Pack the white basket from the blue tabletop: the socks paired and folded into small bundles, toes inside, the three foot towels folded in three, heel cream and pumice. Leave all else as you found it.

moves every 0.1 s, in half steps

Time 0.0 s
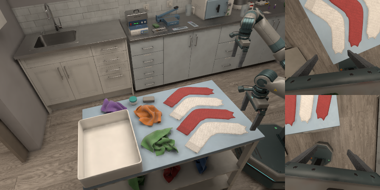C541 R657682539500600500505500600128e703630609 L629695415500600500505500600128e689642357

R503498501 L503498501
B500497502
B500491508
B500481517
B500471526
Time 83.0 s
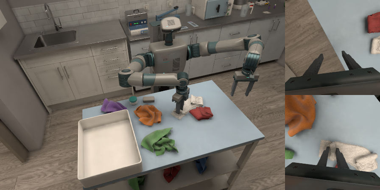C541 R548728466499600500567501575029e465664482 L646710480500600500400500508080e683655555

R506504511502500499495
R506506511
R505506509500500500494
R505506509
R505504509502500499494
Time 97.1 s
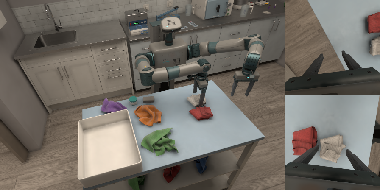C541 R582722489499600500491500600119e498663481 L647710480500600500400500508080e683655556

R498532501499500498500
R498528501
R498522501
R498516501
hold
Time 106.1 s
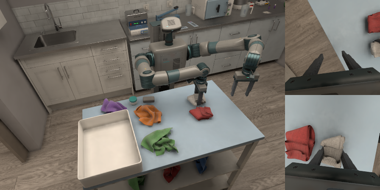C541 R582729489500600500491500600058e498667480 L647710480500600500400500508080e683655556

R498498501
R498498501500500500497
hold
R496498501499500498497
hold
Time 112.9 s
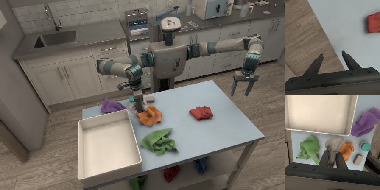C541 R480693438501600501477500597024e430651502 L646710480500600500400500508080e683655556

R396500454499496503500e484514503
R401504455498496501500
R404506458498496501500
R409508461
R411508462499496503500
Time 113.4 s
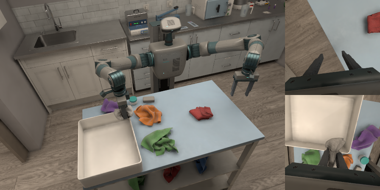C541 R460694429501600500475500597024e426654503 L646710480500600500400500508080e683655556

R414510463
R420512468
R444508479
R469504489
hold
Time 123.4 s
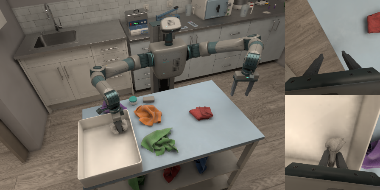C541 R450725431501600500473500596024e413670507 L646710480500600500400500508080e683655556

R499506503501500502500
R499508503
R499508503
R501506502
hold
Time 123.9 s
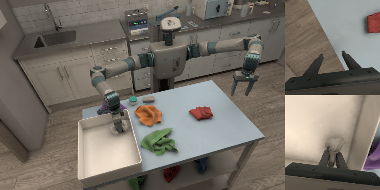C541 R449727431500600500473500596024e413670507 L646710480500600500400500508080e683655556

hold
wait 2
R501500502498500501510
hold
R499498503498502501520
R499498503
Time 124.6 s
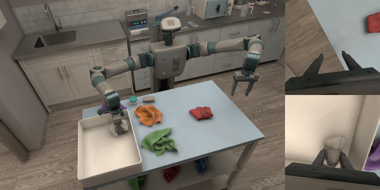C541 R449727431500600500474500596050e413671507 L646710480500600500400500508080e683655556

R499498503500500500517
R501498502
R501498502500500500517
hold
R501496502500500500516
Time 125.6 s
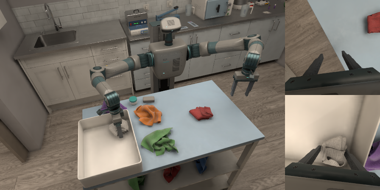C541 R449727431500600500474500597100e413671507 L646710480500600500400500508080e683655556

R501484502
R501470502
R501458504e510476499
R501444504e514470497
R501430502
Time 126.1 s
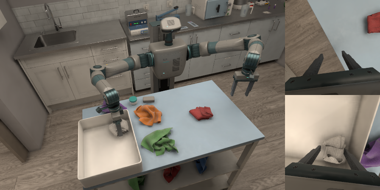C541 R449722431500600500474500596100e414668507 L646710480500600500400500508080e683655556

R501414502
R501402502
R501388504
R501384504
R501412504
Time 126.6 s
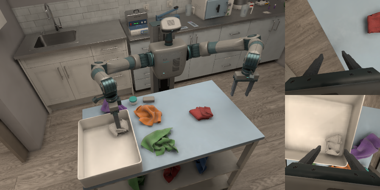C541 R449702431500600500474500597100e418659507 L646710480500600500400500508080e683655556

hold
hold
hold
hold
hold
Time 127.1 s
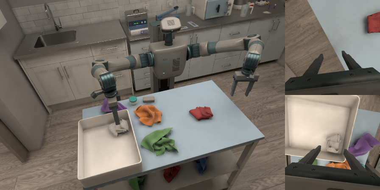C541 R449696431500600500474500597100e420657506 L646710480500600500400500508080e683655556

R539496510500502500503
R577496516500502500504
R610496520e532484483
R620498523500502500500
R620496523
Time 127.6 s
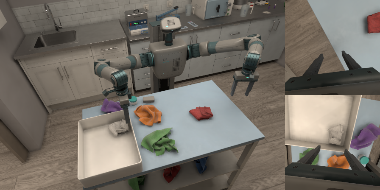C541 R466696433499600500475500597104e424655504 L646710480500600500400500508080e683655556

R618498526499504498505
R620498523
R620498523
R620496523500502500500e563480473
R613496523e563478475
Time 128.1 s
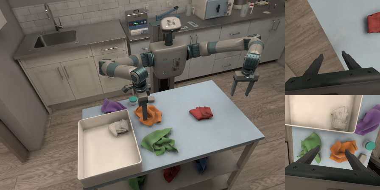C541 R490696438499600499477500597109e434652499 L646710480500600500400500508080e683655556

R582498519
hold
hold
hold
hold
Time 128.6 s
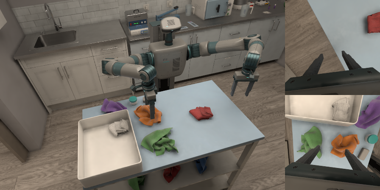C541 R498696439499600500477500597109e439649497 L646710480500600500400500508080e683655556

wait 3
R498498501
hold
hold
R499498503
hold
hold
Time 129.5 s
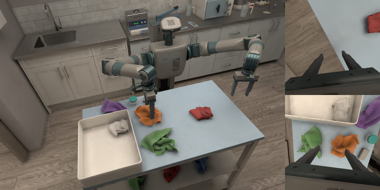C541 R498696439499600500477500597109e439649497 L646710480500600500400500508080e683655556

R539498510499502498503
R582498519499504498505
R616500525500506500500
R623502527e584482474
R621502527500506500500e585482478
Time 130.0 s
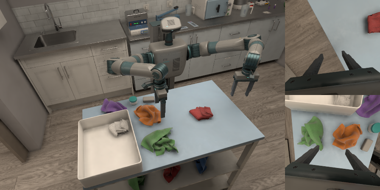C541 R516696442499600500480500598114e448648494 L647710480500600500400500508080e683655556

R614504527501504497504e582484481
R610504527501506497500e582490481
R607506523
R605508524500504500500
R601510523500504500503
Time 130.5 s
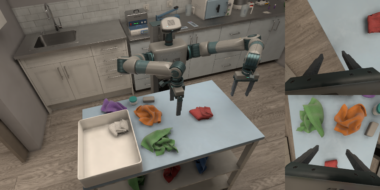C541 R538698447500600500483500599121e465645490 L646710480500600500400500508080e683655556

R596512523
R592512522499502498500
R589514521499502498500
R585514520499502498504
R582514519
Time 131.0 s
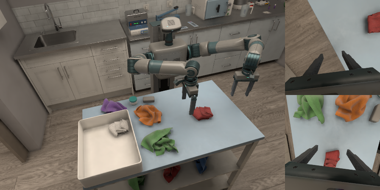C541 R557701451500600500485500599125e480645488 L647710480500600500400500508080e683655556

R578516520499502498500e571504497
R576516519e570504500
R571518518
R567522518
R563528517
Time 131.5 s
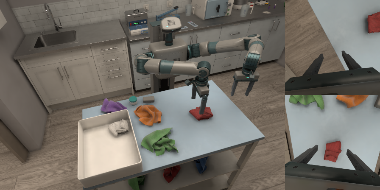C541 R573705454500600500486500599125e494646488 L647710480500600500400500508080e683655556

R558534516
R554542516
R551548515
R546548512
R530534509
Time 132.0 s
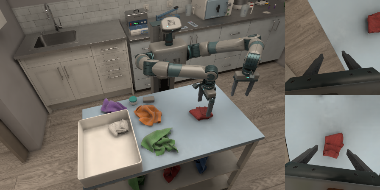C541 R584714457500600500486500599125e504650487 L647710480500600500400500508080e683655556

R515518506
hold
hold
hold
hold
R497516503500502500500
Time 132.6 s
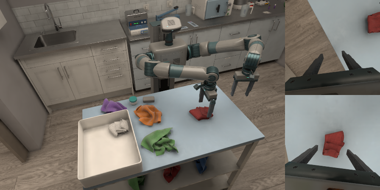C541 R586715457500600500486500599125e505651487 L647710480500600500400500508080e683655556

R497534505500502500497
R496546508
R498546507500502500500
R497542505
R497540503
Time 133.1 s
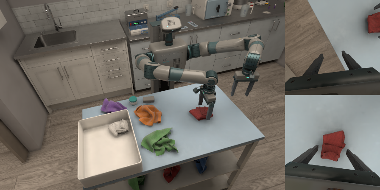C541 R586723458500600500487500599122e504655485 L647710480500600500400500508080e683655556

R498534501
R498526501
hold
hold
R497500503
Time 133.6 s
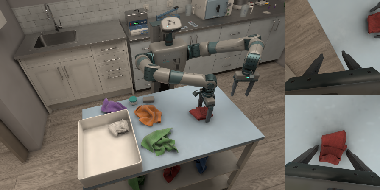C541 R586729458500600500488500599122e504658484 L647710480500600500400500508080e683655556

R499500503500500500497
hold
R498498501500500500497
hold
R496496501500500500497
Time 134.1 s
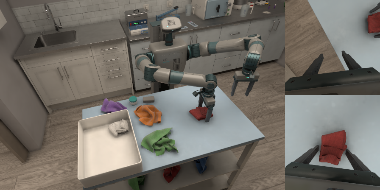C541 R586729458500600500488500599116e504658484 L647710480500600500400500508080e683655556

hold
R499498503500500500497
hold
R499498503500500500497
hold
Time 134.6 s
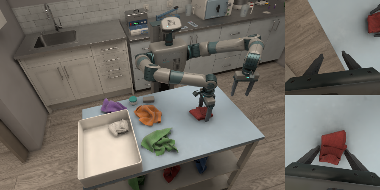C541 R586729458500600500488500599107e504658484 L647710480500600500400500508080e683655556

R496498501500500500497
hold
R498498501500500500497
hold
R498498501500500500497
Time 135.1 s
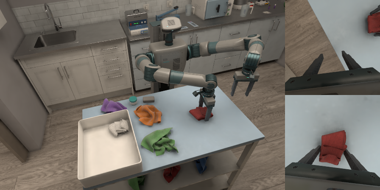C541 R586729458500600500488500599101e504658484 L647710480500600500400500508080e683655556

hold
R496498501500500500497
hold
hold
hold
R499498503
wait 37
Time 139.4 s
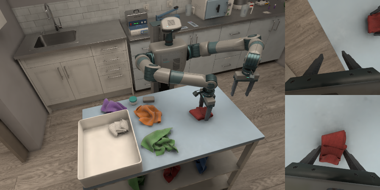C541 R586729458500600501488499599095e505658484 L647710480500600500400500508080e683655556

R498498501499500498497
hold
R496498501500500500497
hold
R499498503500500500497
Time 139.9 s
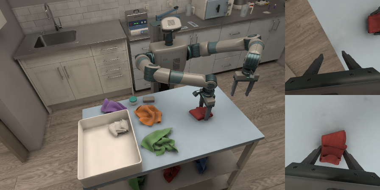C541 R585729458500600501488499599086e504658484 L647710480500600500400500508080e683655556

hold
R498498501499500498497
hold
R496498501500500500497
hold
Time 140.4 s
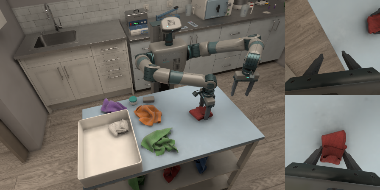C541 R585729458500600500488500599080e504658484 L647710480500600500400500508080e683655556

R499498503500500500497
hold
R499498503500500500497
hold
R498498501500500500497
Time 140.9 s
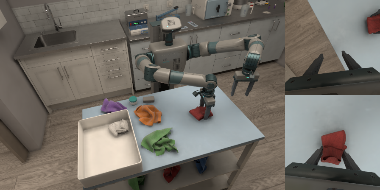C541 R586729458500600501488499599071e504658484 L647710480500600500400500508080e683655556

hold
R496498501498500501497
Re505496503
R497498503500500500497
hold
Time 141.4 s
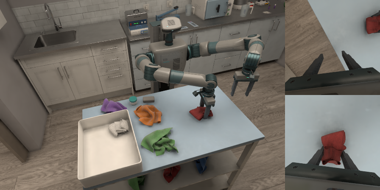C541 R585729458500600500488500599065e504657485 L647710480500600500400500508080e683655556

R499498503500500500497
R498498501
R498498501499500498497
hold
R498498501500500500497
